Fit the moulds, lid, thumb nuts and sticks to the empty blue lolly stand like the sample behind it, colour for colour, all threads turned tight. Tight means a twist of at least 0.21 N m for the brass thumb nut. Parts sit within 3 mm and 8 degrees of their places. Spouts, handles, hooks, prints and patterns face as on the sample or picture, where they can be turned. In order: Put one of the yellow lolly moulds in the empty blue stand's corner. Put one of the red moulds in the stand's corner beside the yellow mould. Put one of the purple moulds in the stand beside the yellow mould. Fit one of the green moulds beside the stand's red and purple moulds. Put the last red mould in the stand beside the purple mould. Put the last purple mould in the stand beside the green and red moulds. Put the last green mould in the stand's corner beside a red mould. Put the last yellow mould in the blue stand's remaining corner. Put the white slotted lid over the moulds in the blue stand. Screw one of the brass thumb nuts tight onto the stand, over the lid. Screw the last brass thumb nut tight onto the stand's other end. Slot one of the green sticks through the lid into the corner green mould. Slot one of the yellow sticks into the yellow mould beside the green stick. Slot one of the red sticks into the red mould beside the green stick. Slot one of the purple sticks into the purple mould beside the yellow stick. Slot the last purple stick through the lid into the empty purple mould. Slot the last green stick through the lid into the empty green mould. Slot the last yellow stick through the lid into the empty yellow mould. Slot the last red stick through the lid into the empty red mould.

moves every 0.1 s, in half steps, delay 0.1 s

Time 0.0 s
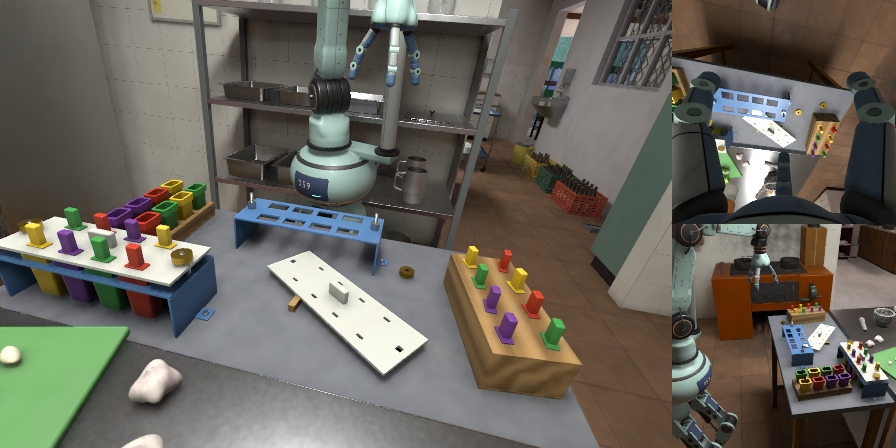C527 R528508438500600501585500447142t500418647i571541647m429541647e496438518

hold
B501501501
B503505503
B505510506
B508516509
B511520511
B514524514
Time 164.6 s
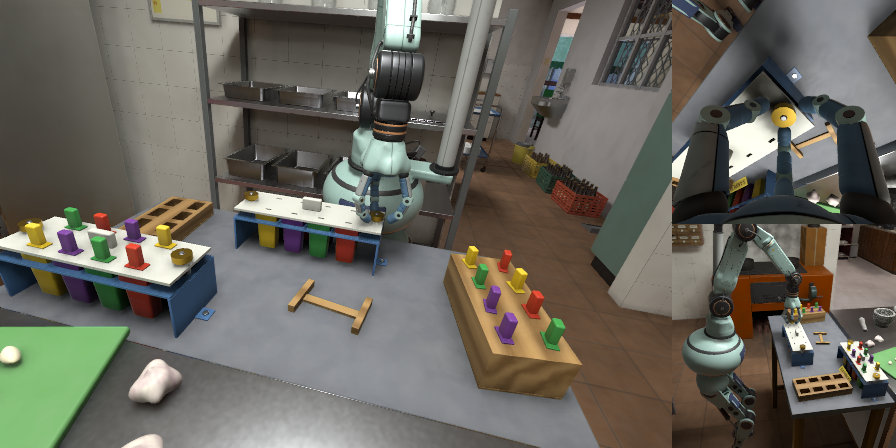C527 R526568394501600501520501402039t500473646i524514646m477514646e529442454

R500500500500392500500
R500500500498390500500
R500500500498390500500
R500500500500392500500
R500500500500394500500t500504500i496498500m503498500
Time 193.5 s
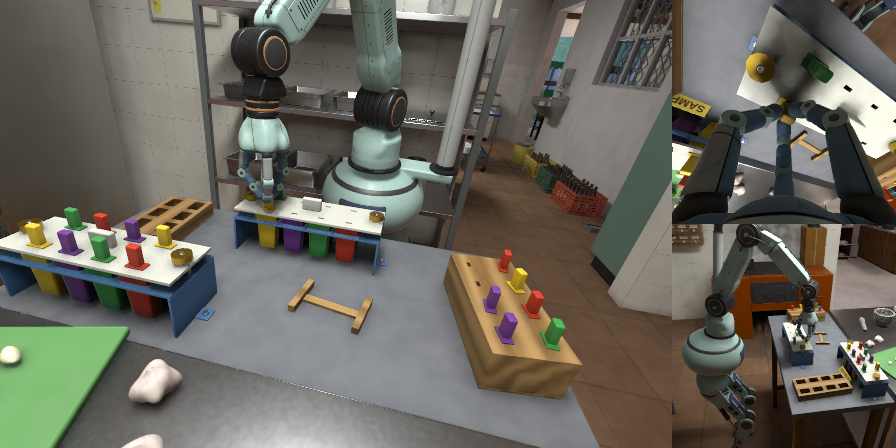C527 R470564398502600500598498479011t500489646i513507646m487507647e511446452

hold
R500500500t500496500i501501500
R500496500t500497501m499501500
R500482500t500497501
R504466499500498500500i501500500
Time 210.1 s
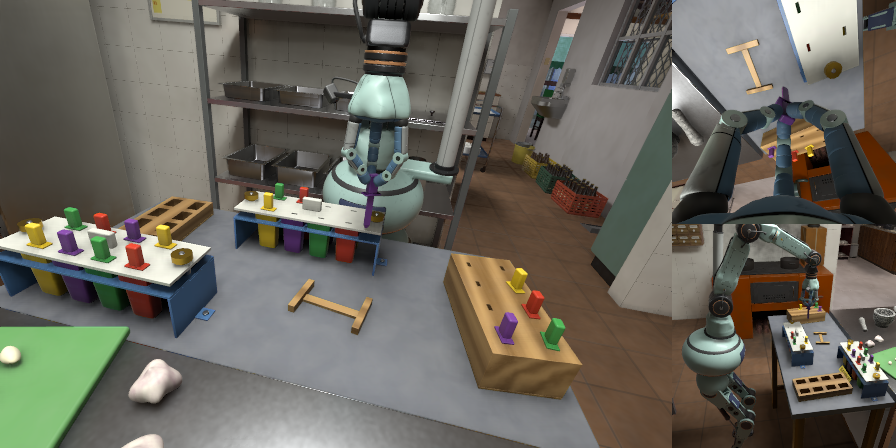C527 R514541374502600500594498535008t500490645i511506646m489506646e526442453

R434490543502536500500
R434490545500536500500
R434492545500536502500
R436490545502536502500
R436494545502536500500
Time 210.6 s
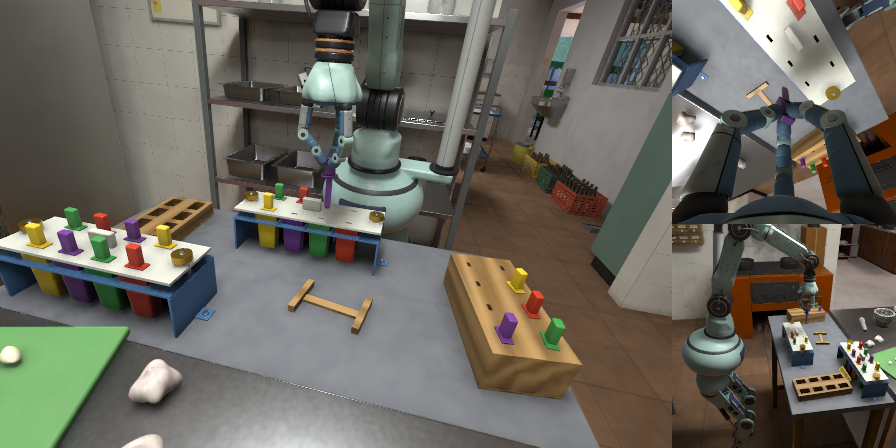C527 R497539386502600500600498501008t500490645i511506646m489506646e524440461

R441502537500532500500
R451512531500526502500
R472524520502516502500
R490530508
R496522501t500509495i483495490m517493490
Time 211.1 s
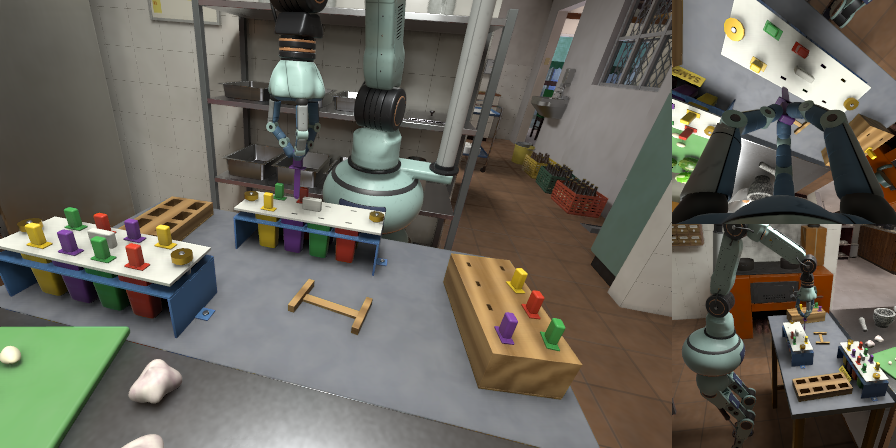C527 R485541395502600500598498479008t500490645i511506646m489506646e522440462

R500508500
hold
hold
R498508500
R498516500
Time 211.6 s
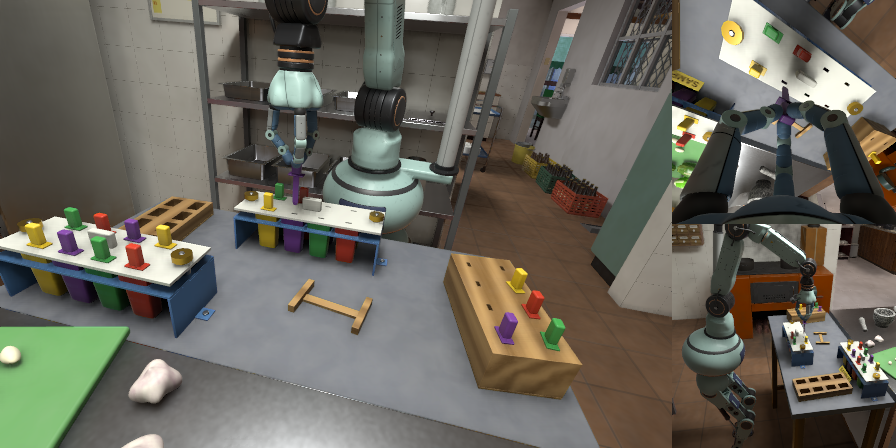C527 R485544395502600501598498478008t500490645i511506646m489507646e521440461

R498520502500502500500
R498520502
R500522500
R501520496
R501512496
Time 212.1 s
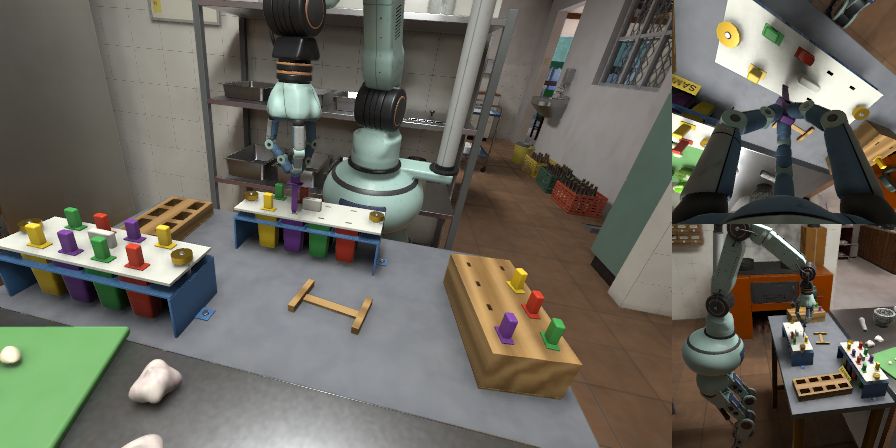C527 R484549395502600501597498478008t500490645i511506646m489507646e520441459

hold
hold
hold
R500512500
R498526502
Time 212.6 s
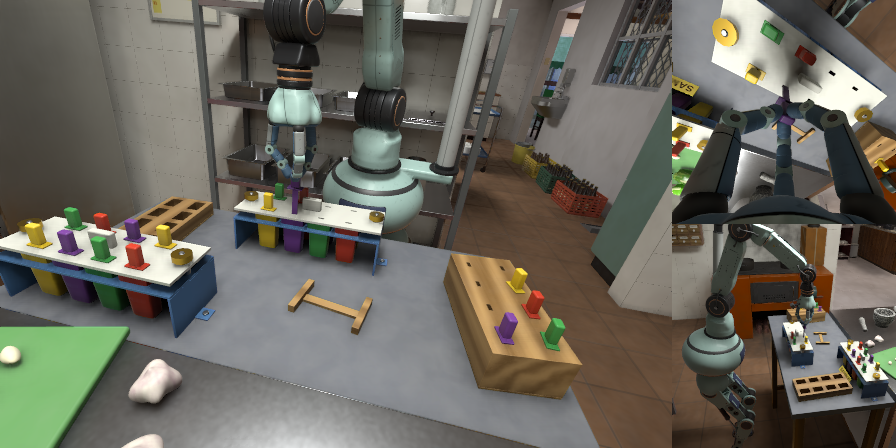C527 R484551395502600501597498478008t500490645i511506646m489507646e519442458

R498544502498500498500
R498554502t500508496i482495490m518493489
R498550502498500498500
R500534502t500506497i486496493m514494492
R500520502t500502499i495499498m505498498
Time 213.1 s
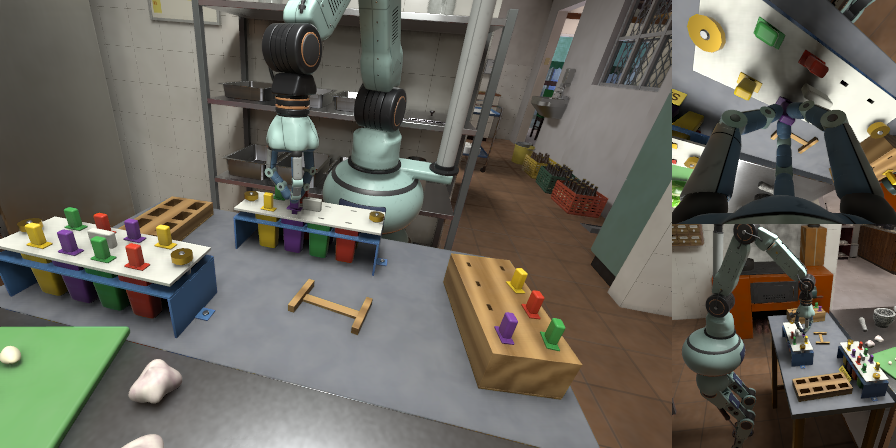C527 R484563395503600499597497477008t500490645i511506646m489507646e516444453

R500510500t500499500i501500500m499500500
Rt500497500i503502500m497501500
Rt500496500i503502500m496502500
hold
Rt500497500m499501500
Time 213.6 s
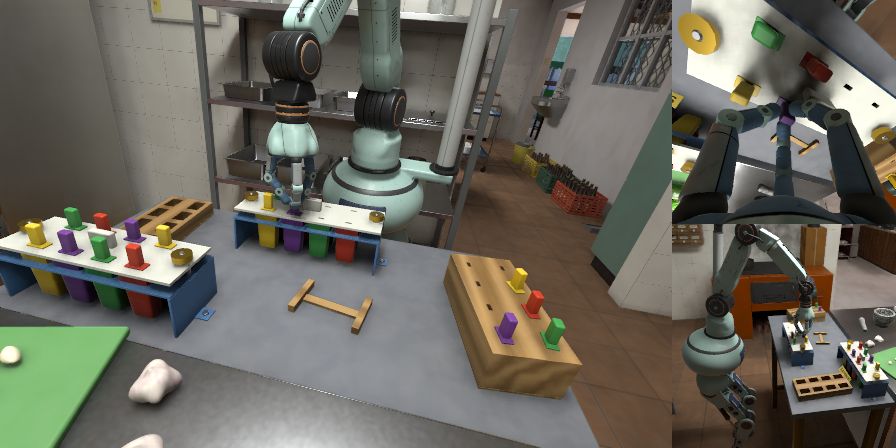C527 R484564395503600499597497478016t500486646i515508646m485508646e516444452

Rt500497500i501501500m499501500
R500492500
R500476500
R505460495500504500500t500499501i501501500
R517450486500510500500t500498501
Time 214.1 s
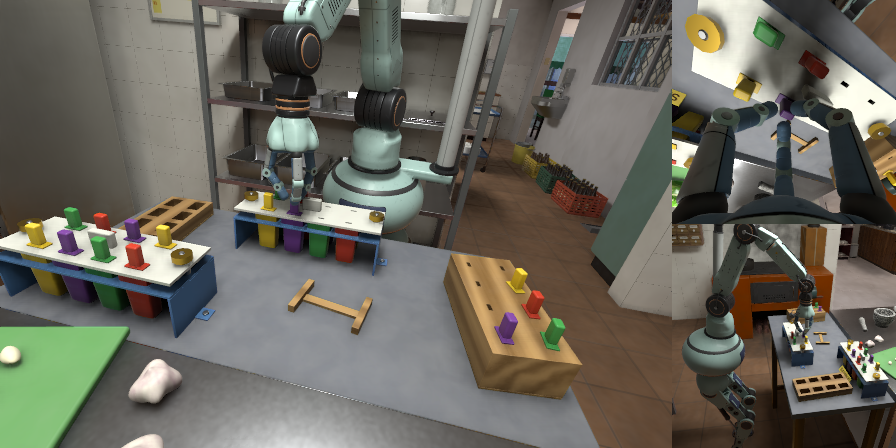C527 R484559395503600499597497476020t500483646i516509646m484509646e517443455

R536458470500518500500t500496501i503502501m497502501
R555480453502528500500t500496500m497502500
R567498442502534500500t500497500
R570506438500538500500
R572506437500538498500
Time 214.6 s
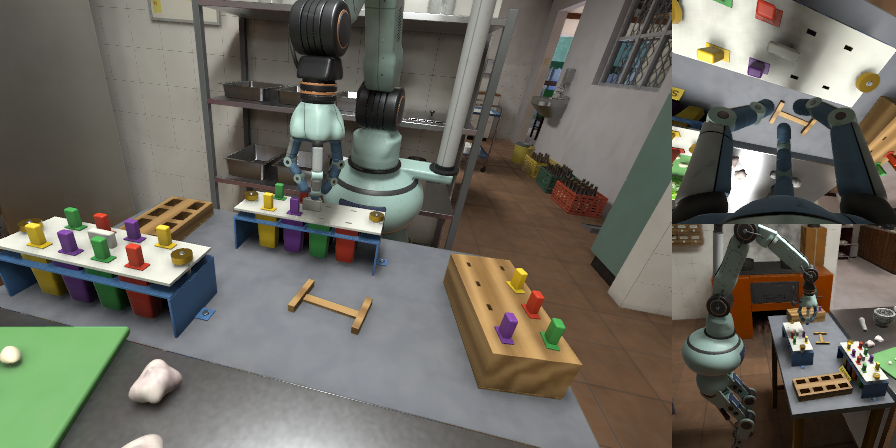C527 R497554384502600500589498455027t500478646i518510647m481511646e521443453

R571504440500538498500
R573504439500538498500
R573506439500538498500
R573506439500538500500
R571504440500536500500
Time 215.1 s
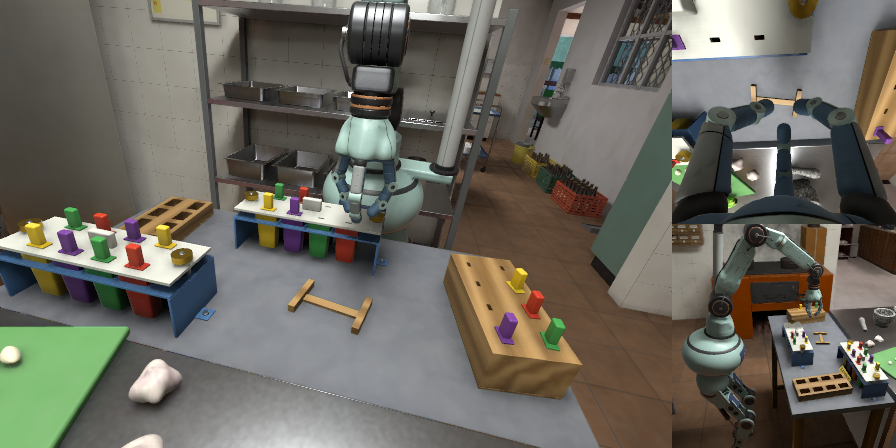C527 R518556366501600500566499425027t500478646i518511647m481511646e526449441

R572504437500538498500
R572504437500538498500
R573506439500538498500
R571506440500538500500
R573504439500538500500
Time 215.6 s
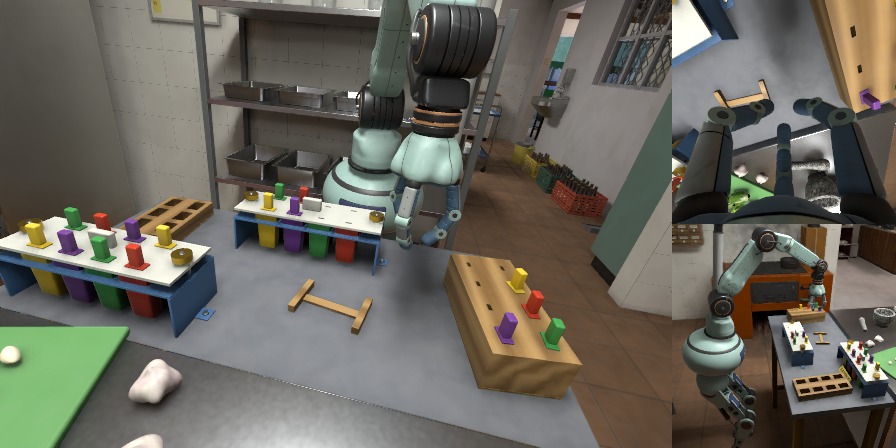C527 R535557351501600500539500408027t500478646i518511647m481511646e531456430

R573504439500538500500
R571506440500538498500
R571506440500536498500
R567508442500534500500
R561516450500532500500
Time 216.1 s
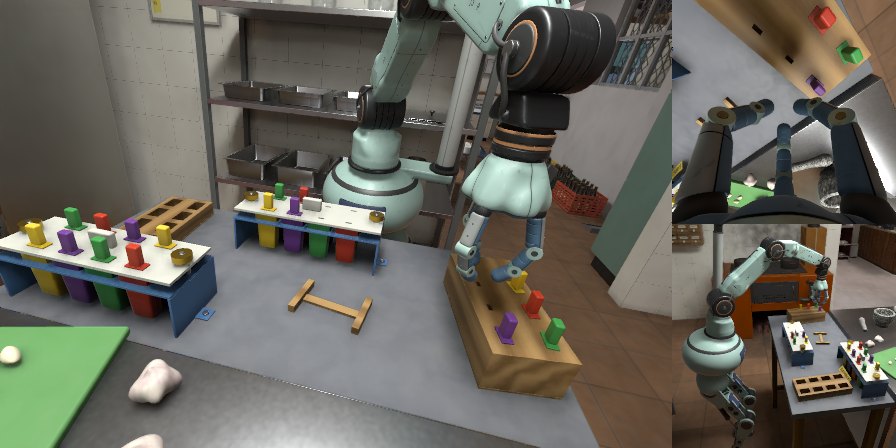C527 R555558334501600501505501400027t500478646i518511647m481511646e540469417

R545526462498524498500
R522534479498512498500
R507530492
R502516500500500500500
hold
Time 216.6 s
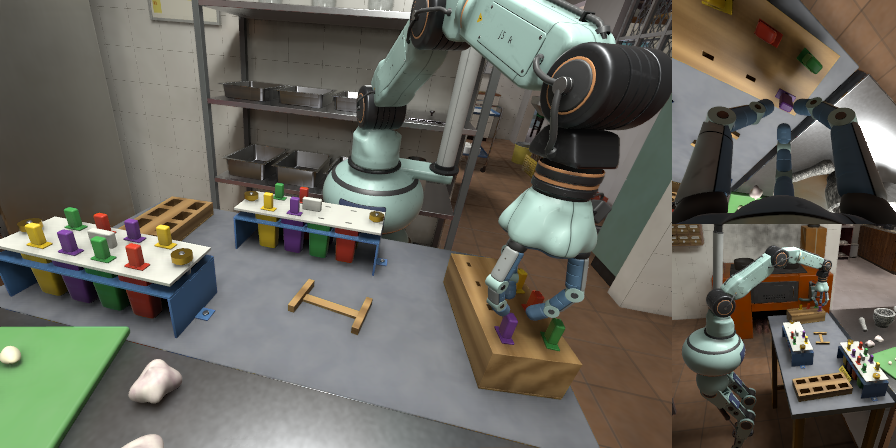C527 R563565327501600500490501400027t500478646i518511647m481511646e546481409

hold
hold
R500510500
R500522498500498500500t500505500i495497499m504498500
R500526498500496500500
R500524500498496500500t500505500i495497500
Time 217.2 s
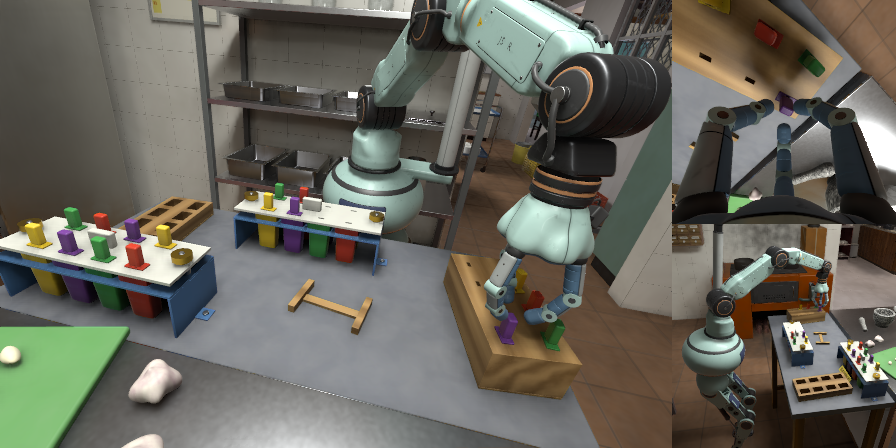C527 R563568327501600501491501400023t500481647i516509647m482510646e546482409

Rt500505500i496498500m504498500
R500504500t500505500i496498500m504498500
Rt500505500i495497500m504498500
Rt500505500i499500500m500499500
Rt500503498i495497497m504497497
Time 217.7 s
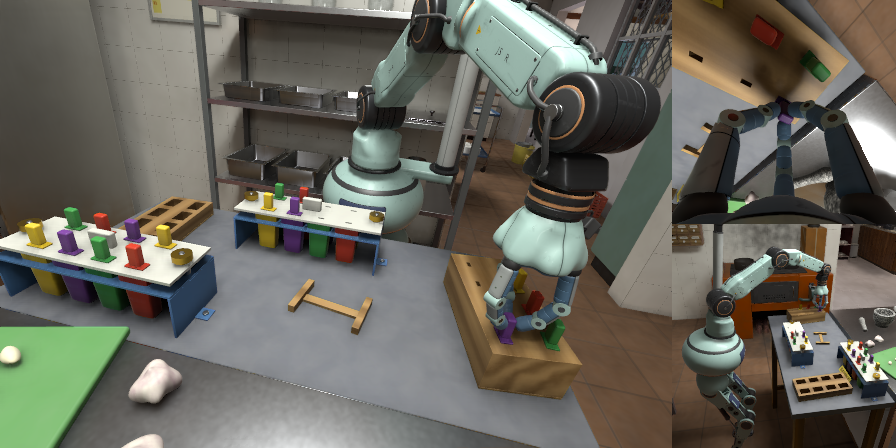C527 R563570327501600500493500400012t500487647i512507647m486508647e546482409

Rt500507496i489494493m511494494
Rt500509494i485491490m515492491
Ri486493492m514494493
R500498500i486493492m514494493
R500484500i485493492
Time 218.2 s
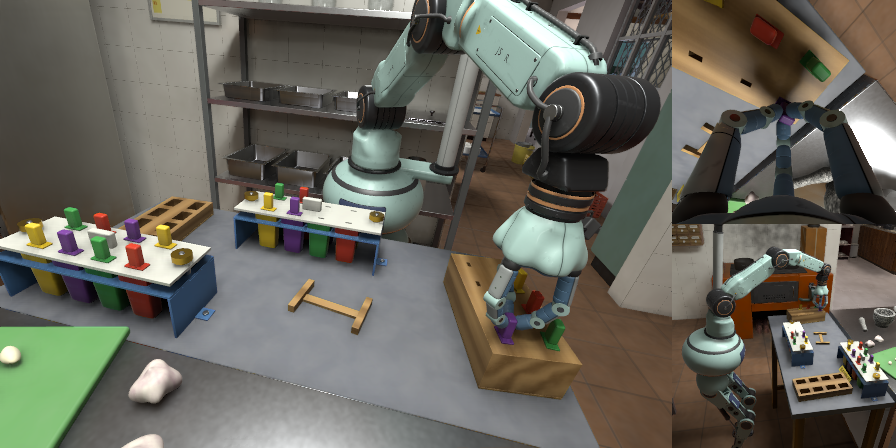C527 R563571327501600500493500400008t500490645i511505646m488506645e546482409

R500464500i485493491m514494492
R500436500m515494492
R498416502500498502500i484493491
R489414515502492502500t500509496
R478424529502486500500t500509495i484493490m516493491
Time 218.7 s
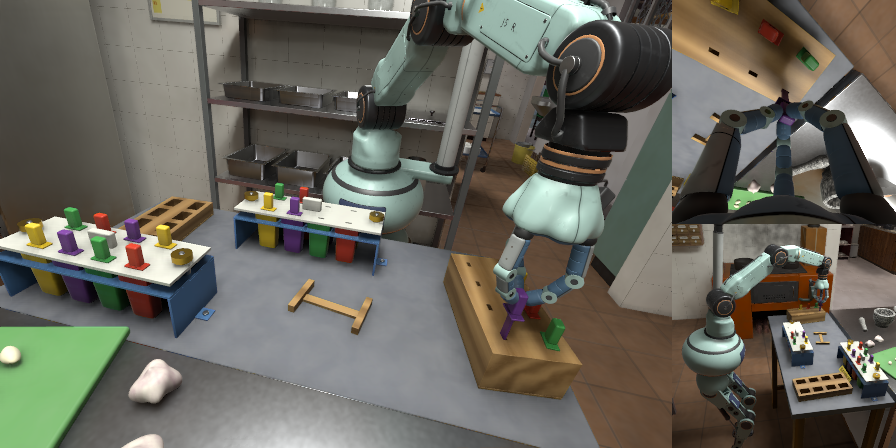C527 R562556327500600500494500400008t500490645i511505646m488506646e545476412

R462452549500476500500
R450476564500468500500
R445486569500464500500
R442490572500462500500
R442490572502462500500
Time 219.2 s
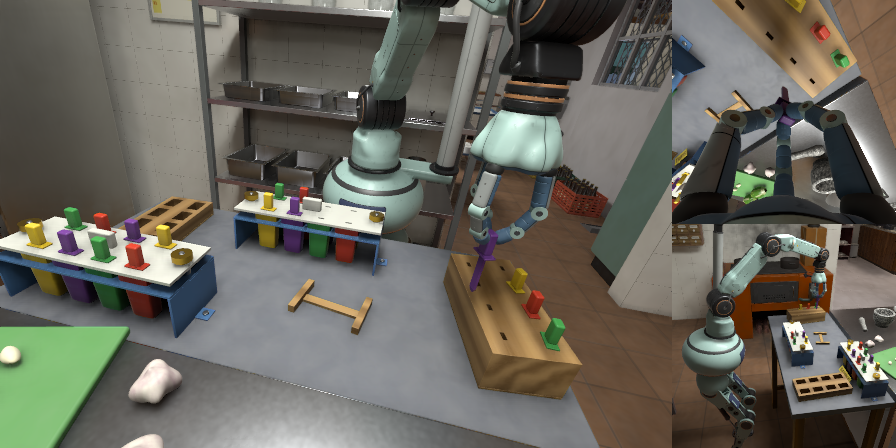C527 R551546342501600499521499402008t500490645i510505646m488506645e537458428

R444490571502464500500
R444490571500464502500i483493490m516494491
R444490571500462502500
R443490570502462502500
R442490572502462500500
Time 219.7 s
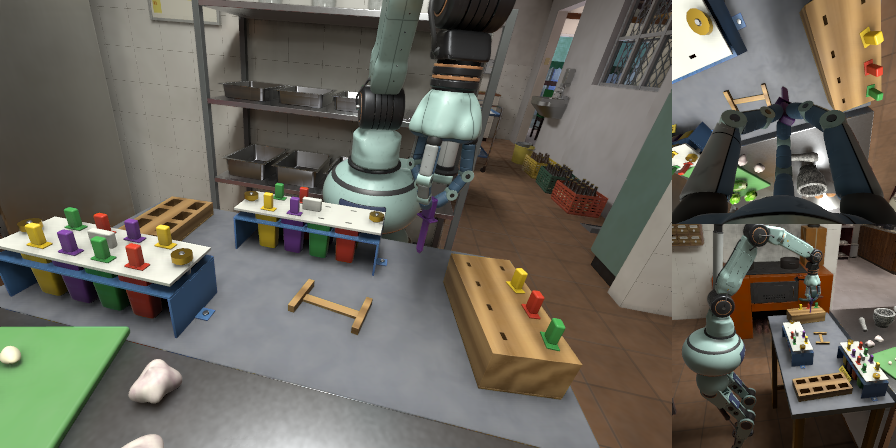C527 R537544360501600499550499413008t500490645i510506646m488507645e532448441

R444490571500464500500
R445490569500464500500
R444490571500462502500
R442490572500462502500t500508496m517495491
R444488571502464502500
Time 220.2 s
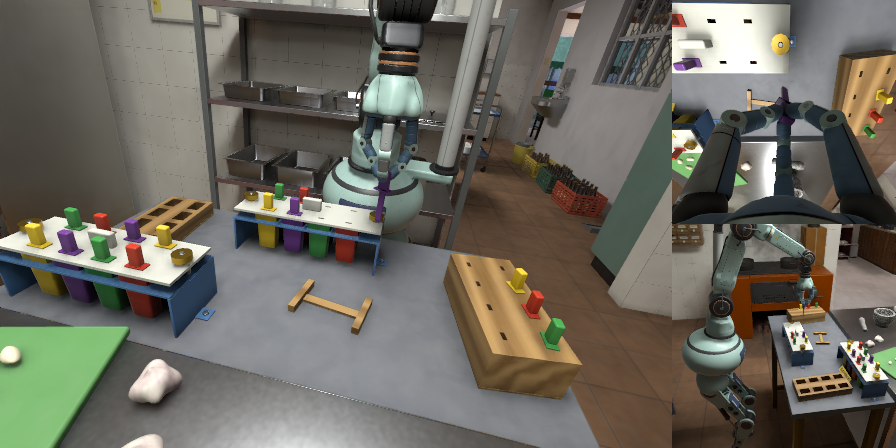C527 R520541382502600499579498439008t500490645i510506646m488507646e528439462

R445490569502464502500
R444490571500462502500
R445492569500464500500
R450500562502468500500
R460512550502474502500
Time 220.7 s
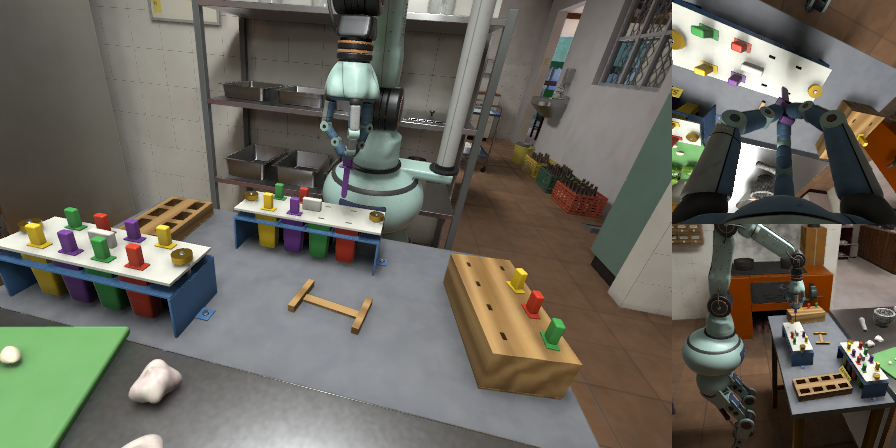C527 R506538401502600499595497468008t500490645i510506646m488507646e530436475

R475524528500484502500i482494490
R490530512
R498520502500498502500
R500508500
hold
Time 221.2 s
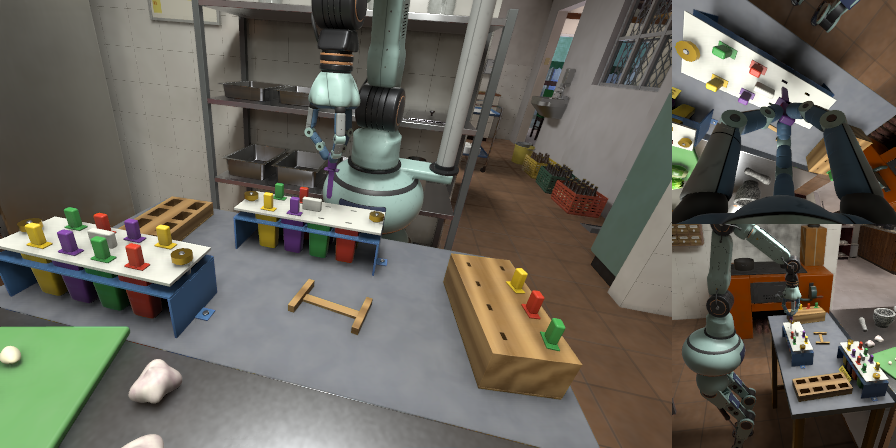C527 R501543406502600500598498478008t500490645i510506646m488507646e529436475

hold
R500508502
R501516504
R501518504
R501518504
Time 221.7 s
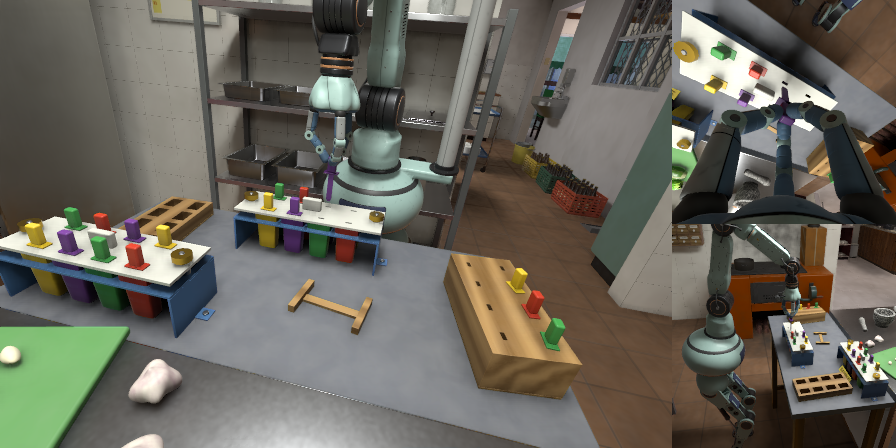C527 R501546407501600500598499478008t500490645i510506646m488507646e529436474

R502520500
R502520498t500507496i482494489m518495490
R502512498
hold
R500500500
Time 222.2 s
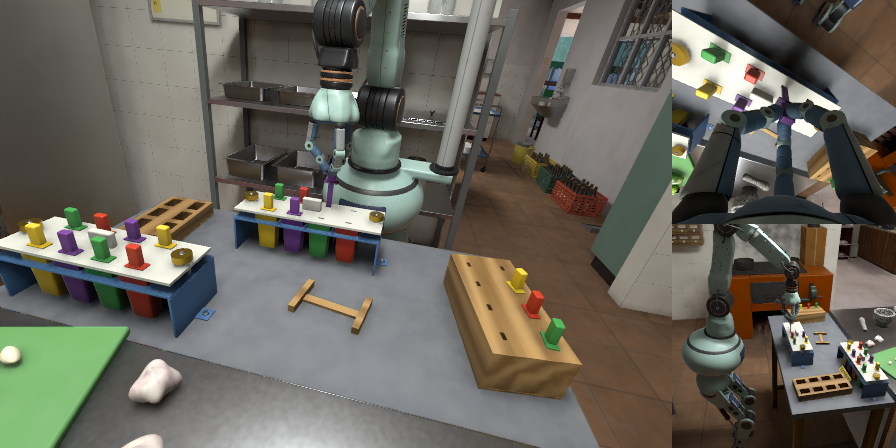C527 R502550407501600500598499478008t500490645i510506646m488507646e528437472

hold
R500502500
R500512500500500498500
R498526500t500506497m518495491
R496544501500500498500
R497556503499500496500
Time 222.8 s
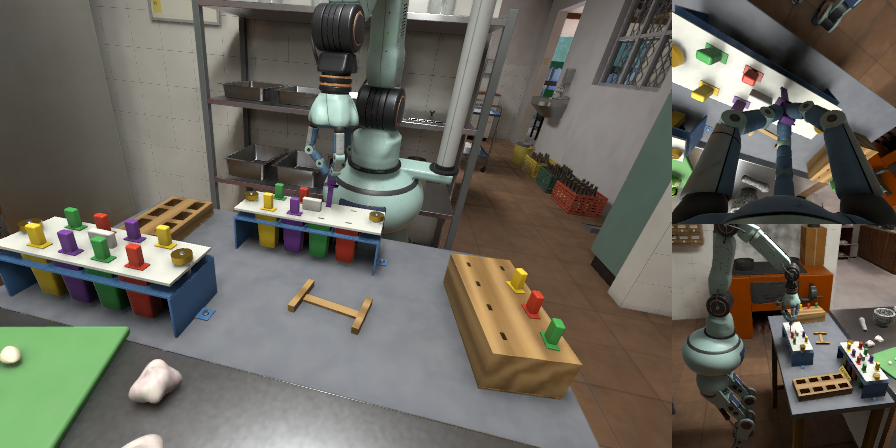C527 R502553407502600500598498478008t500490645i510506646m488507646e527437471

R497548503
R498534502t500504498i486495492m514496493
R500518502t500502499i495499498m505499498
R500510500t500499500i501501500m499501500
R500504500t500497500i502502500m497502500
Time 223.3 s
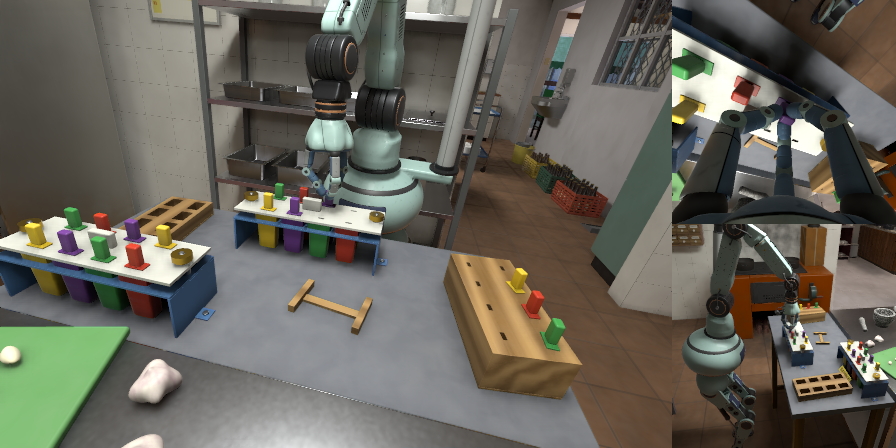C527 R501563407504600499597496478009t500490645i511506646m488507646e524439464

Rt500496500i503502500m497502500
hold
hold
R500484500t500497501i502501500
R502466498t500496501
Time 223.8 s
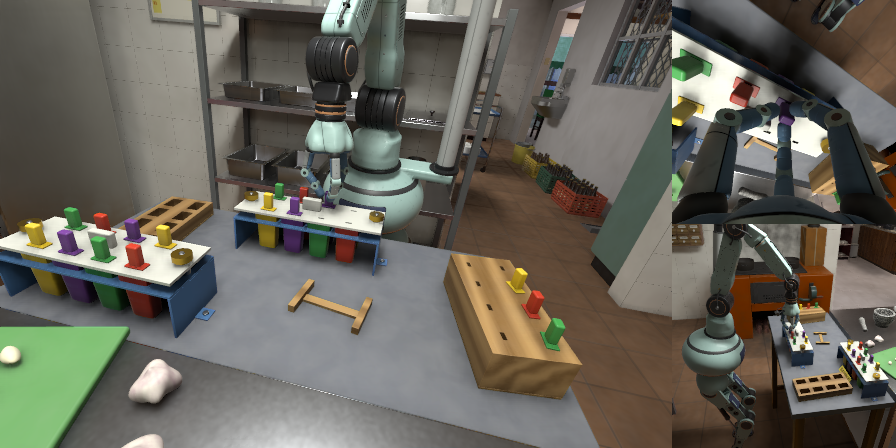C527 R501564407504600499597496478017t500486645i514508646m484510646e524439464

R512452489500494500500
R524450476500486500500t500495501i504502501m497501501
R542468456498476500500i503502500
R556492439498468500500t500497500i503502500
R563504431500464500500
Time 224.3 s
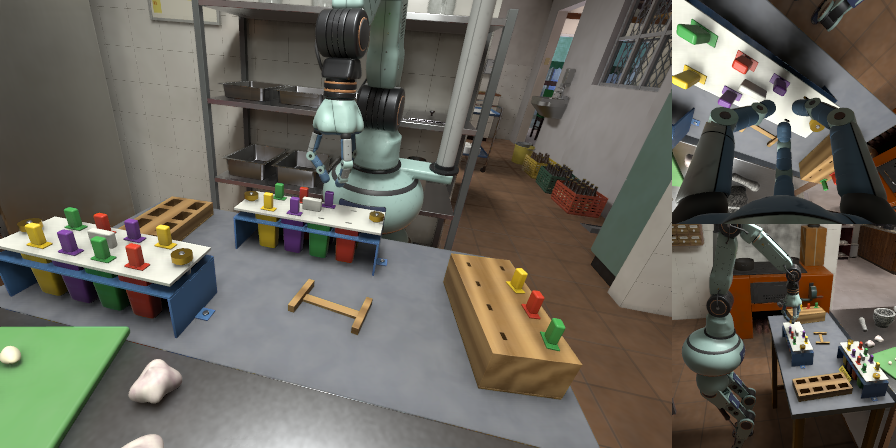C527 R506554402504600499599496488025t500480647i518510647m483510647e527438468

R563504431500464500500t500499500
R563504433498464500500
R563504433498464500500
R565506431498464498500
R563506431498464498500
